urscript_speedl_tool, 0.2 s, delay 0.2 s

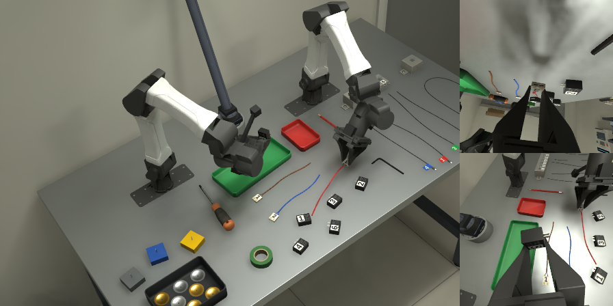R -36 1256 1245, 47 65 60, 83 -8 -55, 27. L 208 1400 1278, -46 77 -44, 71 3 -70, 20. Camera 1441, -7 72 69, 99 10 0

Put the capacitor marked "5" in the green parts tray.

speedl(in_tool([0.000, 0.000, 0.000, 0.00, 0.00, 0.00]), a=5) # right
rq_move(197) # right
speedl(in_tool([-0.211, -0.039, -0.128, -0.12, -0.54, -0.30]), a=5) # left
rq_move(225) # left
